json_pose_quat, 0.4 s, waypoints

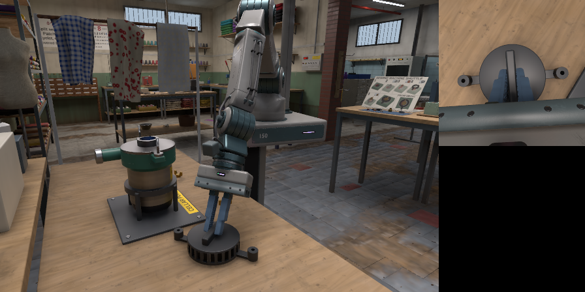R 629 -386 49, 38 -34 -86, -64 -77 2, 13. Base. Camera 1102 -508 355, -93 26 -27, 28 96 -1
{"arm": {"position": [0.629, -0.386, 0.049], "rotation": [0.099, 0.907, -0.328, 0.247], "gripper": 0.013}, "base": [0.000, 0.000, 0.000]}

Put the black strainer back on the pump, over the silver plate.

{"arm": {"position": [0.611, -0.396, 0.190], "rotation": [0.115, 0.874, -0.412, 0.231], "gripper": 0.000}}
